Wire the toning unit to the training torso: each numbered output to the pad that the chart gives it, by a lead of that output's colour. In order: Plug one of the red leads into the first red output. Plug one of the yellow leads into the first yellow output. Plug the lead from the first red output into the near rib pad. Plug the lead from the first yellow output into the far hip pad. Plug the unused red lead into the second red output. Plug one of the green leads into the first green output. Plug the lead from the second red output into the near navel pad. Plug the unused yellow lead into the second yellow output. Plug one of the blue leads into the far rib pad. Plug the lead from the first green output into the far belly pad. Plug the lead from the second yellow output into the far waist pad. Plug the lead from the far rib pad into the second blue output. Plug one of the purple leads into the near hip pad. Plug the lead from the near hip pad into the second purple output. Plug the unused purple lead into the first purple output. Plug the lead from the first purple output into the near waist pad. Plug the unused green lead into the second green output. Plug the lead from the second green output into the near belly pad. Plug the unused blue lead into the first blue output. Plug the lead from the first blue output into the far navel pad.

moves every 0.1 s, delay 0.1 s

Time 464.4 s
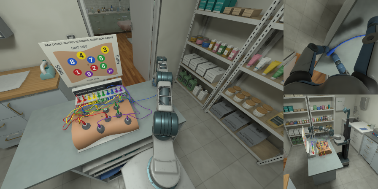C545 R539666449500600500401500486018t500481658i624500638m500518657r376500638e533595377

R500502502t500500499
R499502501500499500500t500499499m500495500
Rm500495500
Rm500495500
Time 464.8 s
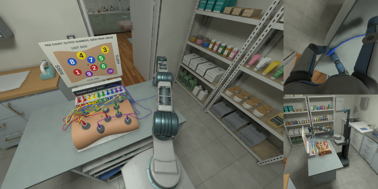C545 R539666450500600501401500485013t500481658i624500638m500513657r376500638e533595378

Rm500495500
Rm500495500
Rt500503498i499500501m500497498r501500500
R501501501t500504498i498500502r503500503
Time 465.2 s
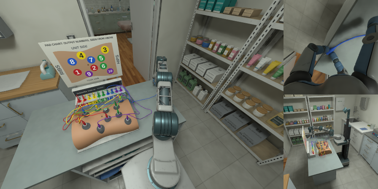C545 R539666450500600501401500485008t500480658i624500638m500508658r376500638e533595378

R501498501t500506498i496500503m500497498r506500505
R500493500t500504499i495500504r507500506
R501486498501503499500i495500504m500496498r506500505
R502484495501507499500m500495497r506500504
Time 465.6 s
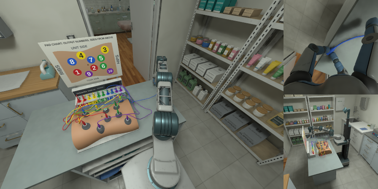C545 R539664449500600501401500485007t500483657i619500642m500509657r382500643e533593377

R505489489499518500500
R508496484497529501500i497500503r504500502
R510500480496535501500
R510500479496537501500i496500503r501500501
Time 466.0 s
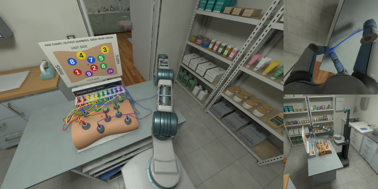C545 R541661444500600499401500517006t500483657i616500645m500508657r388500647e533586373

R511500479497538501500i496500503
R511500478497538502500
R511499478497537502500
R511500479497536502500
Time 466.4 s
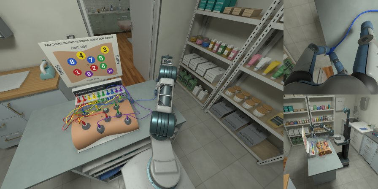C545 R546661435496600496426500567006t500483657i612500648m500508657r388500648e536578368

R510504481498532502500e504491489
R509507485499526502500
R509510494499514502500
R511513501499504501500
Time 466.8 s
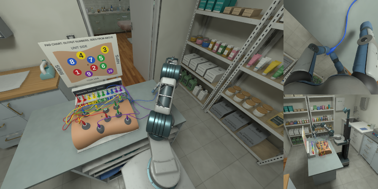C545 R550662428491600496461500592006t500483657i612500648m500508657r388500648e538576365

R511511504
R506505503
R504501502
R505502502
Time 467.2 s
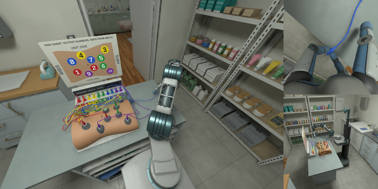C545 R554666429491599495462501592006t500483657i612500648m500508657r388500648e541579367

R503502501
R501502500
R500503500
R500505500
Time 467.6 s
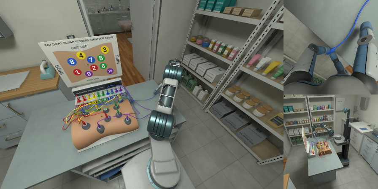C545 R555667430491599496462501592006t500483657i612500648m500508657r388500648e542579367

R499505500
R499505500
R499505500
R498505499
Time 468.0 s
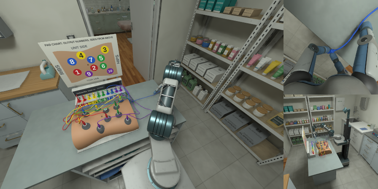C545 R555669430491599495462501592006t500483657i612500648m500508657r388500648e542580368

R495503498
R493501497
R493500497
R494500498500500500500
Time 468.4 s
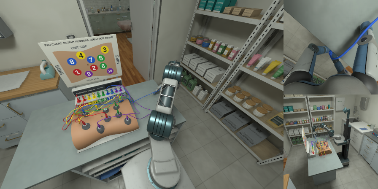C545 R554670429491600496462500593007t500482657i612500648m500509657r388500648e540579367

hold
hold
Rt500508496m500489494
R495499499t500514493i498500501m500479488r502500501
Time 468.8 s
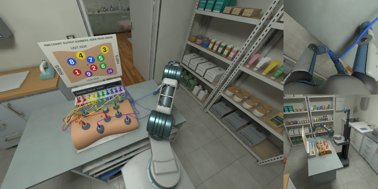C545 R554670429491600496463500593007t500483657i612500648m500509657r388500648e540579367

R501495501t500519489i496500503m500472480r506500504
R506488503t500519489i494500504m500472480r507500504
R504473502i493500504r507500504
R497460499501500499500t500513493i496500503m500480487r508500504
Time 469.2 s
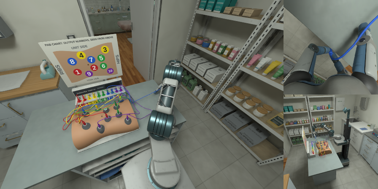C545 R555664430491600496462501593004t500484656i606500652m500508656r395500652e542579366

R478451492502500497500t500508497i496500502m500488493r507500504
R462449487502500495500t500509496m500486492r506500503
R454449484502500494500i500500499
R452452482501498495500t500512494i498500501m500483490
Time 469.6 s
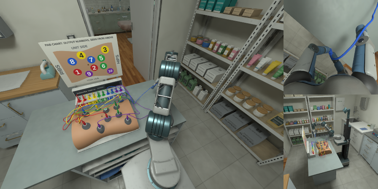C545 R542643425497600500462499592006t500483657i602500654m500508657r402500655e529565356

R448457480500494497500t500514493i496500502m500480487
R444462478500491498500t500515492i495500502m500477485
R442467477500489499500t500517491m500475483
R442469476499487500500t500519489i498500501m500472480
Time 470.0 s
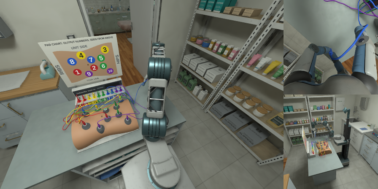C545 R519626416501600501451499587005t500484657i598500655m500508657r403500656e515557344

R442473473499482500500
R442477470499477500500e474491472
R442482465499470500500t500516491i499500500m500475483
R443487462499464500500t500513493m500479486
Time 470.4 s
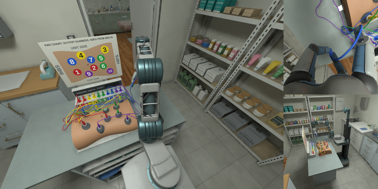C545 R494616403501600501425500566004t500484656i597500656m500508657r403500656e504552332

R446490461500461500500t500515492m500476484
R447492460500460500500t500517490m500474481
R449495460499460500500t500518489m500472480
R452498462499461500500
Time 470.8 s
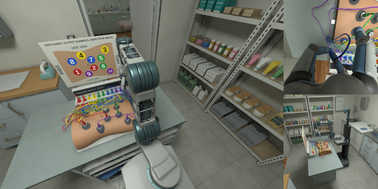C545 R471613386501600501401501513004t500484656i597500656m500508657r403500656e499550319

R454500462499461500500t500518490
R455502462499462500500
R456506462500465500500
R457510464500470501500
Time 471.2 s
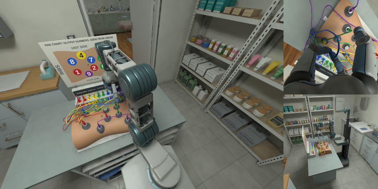C545 R451614370501600501409501458004t500484656i597500656m500508657r403500656e495549312

R460513466499474500500
R465516470498477500500
R477522482497486498500
R489526494496494496500
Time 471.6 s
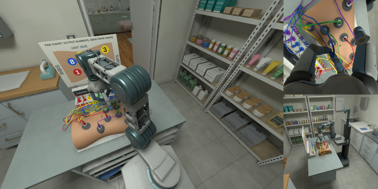C545 R437621357502600499428501431004t500484656i597500656m500508657r403500656e490550311

R496524501495499496500t500516491m500475483
R498518502496500497500t500510495m500484490r501500501
R500514502497500497500t500507497m500487493
R500512502497501497500
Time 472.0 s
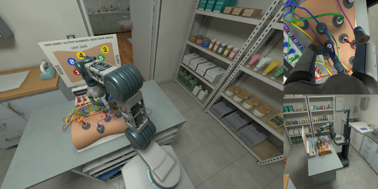C545 R436630357508599493429501430005t500484657i597500656m500508657r403500656e484551316

R500508501t500508496
R500503500500500500500
hold
hold
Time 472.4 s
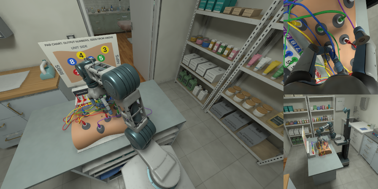C545 R436632358509599492428501430005t500484657i597500656m500508657r403500657e483552317

R500502501499500500500
R499504501
R499505501499500500500
R500504500
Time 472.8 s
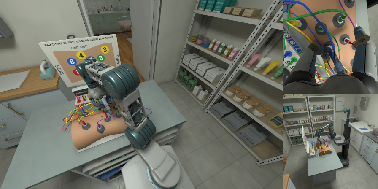C545 R435633358509599491428500430005t500484657i597500656m500508657r403500657e482552318

R500503500
R500502500
hold
hold
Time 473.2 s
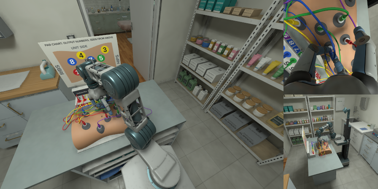C545 R435634358509599490428500430005t500484657i597500656m500508657r403500657e482552318

hold
R501503500500500501500t500510495i501500500m500484490r499500499
R501505499m500483490e498499497
R501505499
R501506499
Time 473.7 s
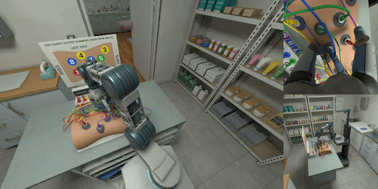C545 R436636358508599490428499430005t500484657i598500656m500508657r403500656e482552317

R501507500t500512494m500482489
R501508500t500514493m500479486
R500508500t500516491m500475483
R501508500t500518489m500473480
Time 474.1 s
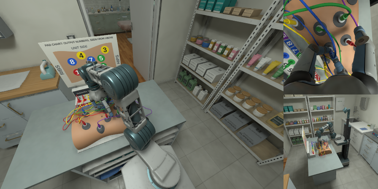C545 R436638358508599491428499430004t500484656i598500656m500507656r403500656e481552318

R501510500t500520488m500470478
R501511500t500522487m500467475
hold
Rm500468475
R501505500
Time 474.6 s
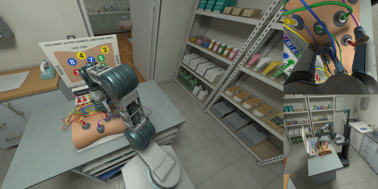C545 R435638358508599491429499430003t500484656i598500656m500507656r403500656e481552318

R501501499
R501499499
R501498500
R501498500
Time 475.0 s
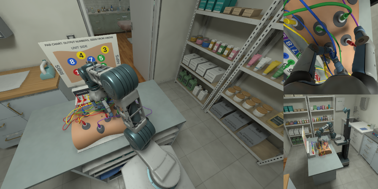C545 R436638358508599491428499430004t500484656i598500656m500507656r403500656e482552317

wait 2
Rt500520489i502500499m500471478r498500499
Rt500512494i512500493m500485489r488500494
Rt500502500i519500488m500503499r478500487
Rt500499501i522500485m500509501
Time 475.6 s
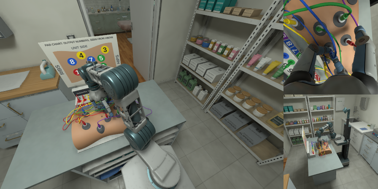C545 R436638358508599490428499430005t500484656i604500652m500508656r396500653e482552317

Ri516500488m500509501r486500490
R500499499t500499501m500508501r492500493
R501499500t500499501m500503501
R502498501r497500497
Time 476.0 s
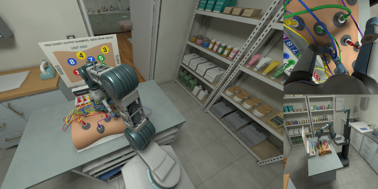C545 R436637358508599490428499430016t500482658i623500639m500518657r378500640e482552317

R503497501i501500499m500499500
R502496501
R502496500
R501498500
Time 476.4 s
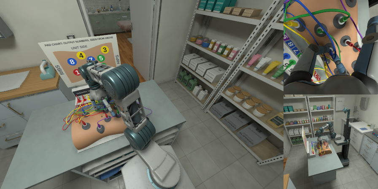C545 R437636358508599490428499430016t500482658i624500638m500518658r376500639e483552317

hold
Rt500501499
hold
Rt500506500m500495500
Rt500505500
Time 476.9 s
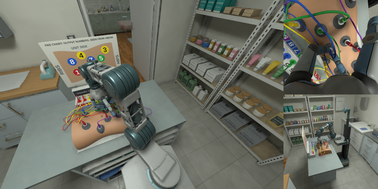C545 R437636358508599490428499430013t500484657i624500638m500517658r376500638e483552317

Rt500505500m500495500
Rt500506497i500500501m500492496
Rt500517489i497500503m500474483r503500502
Rt500527480i493500506m500460467r506500505
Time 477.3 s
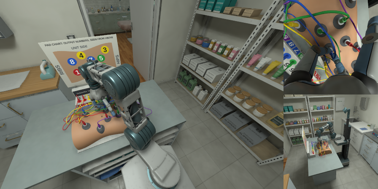C545 R437636358508599490428499430006t500488657i623500639m500513658r377500639e483552317

Rt500529478m500457462r507500506
Ri493500505m500457462r507500505
R500500500i493500505r507500505
R499502501i493500505r507500505
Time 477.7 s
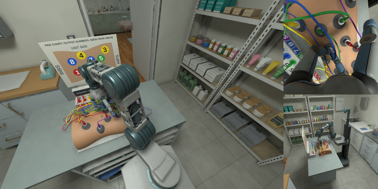C545 R437636358508599490428499430004t500489656i615500645m500513657r386500646e483552317

R499504501500500499500t500528480i493500505r507500505
R500506501i493500505r507500505
R500508500i493500504r507500504
R500510500i493500504r507500504
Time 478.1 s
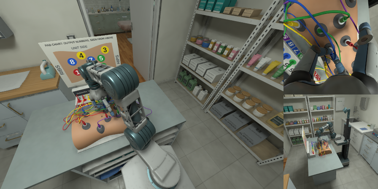C545 R436636358509599491429500430004t500490656i607500651m500513657r394500651e482552318

R500511501i492500504r506500503
R500513501t500528479i493500504r506500503
R500513500
R501513500
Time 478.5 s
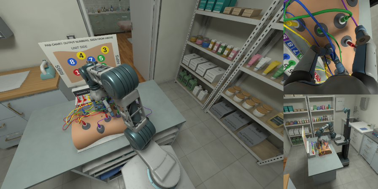C545 R436638358509599491429500430004t500489655i599500655m500512657r401500655e481552318

R500513500
R500513500
R500510500
R500505500
R501501500
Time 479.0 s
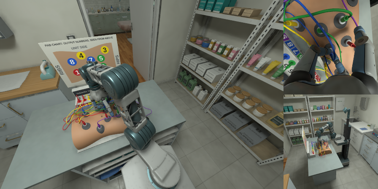C545 R436638358509599490429500430004t500489655i598500656m500512656r401500655e481552318

R501498500
R500497500
hold
hold
hold
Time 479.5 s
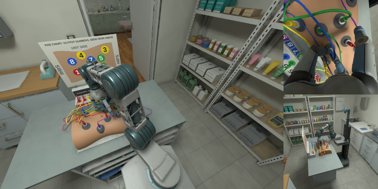C545 R437637358509599490428500430004t500489655i598500656m500513656r401500655e482552318

hold
R500496500
hold
R500496500
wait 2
R501500500
hold
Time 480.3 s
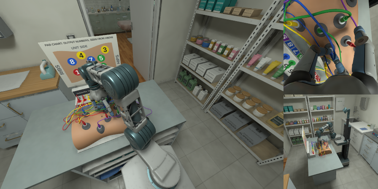C545 R437637358509599490428500430004t500489655i598500656m500513657r401500655e482552318

hold
R500499500
Rt500521487m500467476r501500500
Rt500506497m500490495
Rt500499500m500501500r499500500
Rt500497500m500503500r499500500
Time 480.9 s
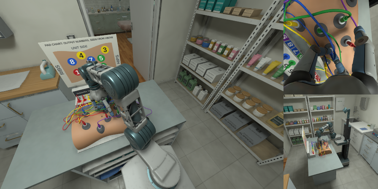C545 R437637358509599490428500430007t500488656i598500656m500514657r402500655e482552318

Rt500497499m500503499
hold
hold
Rt500498501i513500493m500501500r488500493
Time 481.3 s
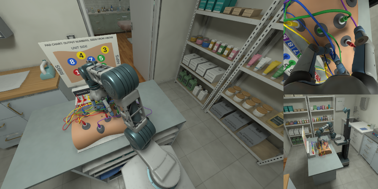C545 R437637358509599490428500430013t500485655i598500656m500517656r401500655e482552318

R500498500t500497502i519500488m500502501r485500491
R501488500i518500488r484500489
R501477500t500498501i513500491r486500490
R501472500501500501500i509500493r490500492
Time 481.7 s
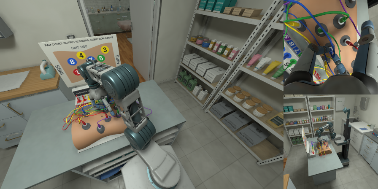C545 R437632358509599491429500430017t500482657i617500644m500518657r384500645e483552317

R500471500503500502500i506500495r493500494
R500467500504500504500t500499500i504500497
R501464499505500505500r498500498
R501467499505500505500
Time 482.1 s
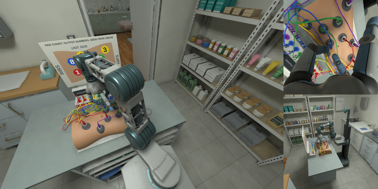C545 R437618358504600496428500430018t500481657i623500639m500519657r377500639e488550312

R500475499504500504500
R500486500
hold
hold
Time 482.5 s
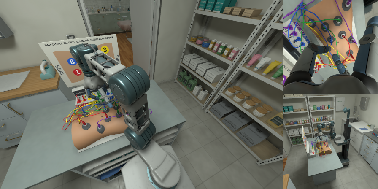C545 R437611358500600500428500430019t500481657i624500639m500519657r376500639e491549310

hold
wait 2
R500501500
R500502500
hold
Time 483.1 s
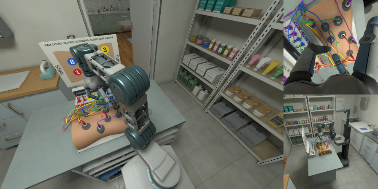C545 R437611358500600500428500430019t500481657i624500639m500519657r376500639e490549310

hold
hold
R517500503500503500500
R535500506500505500500
R551499508500508500500
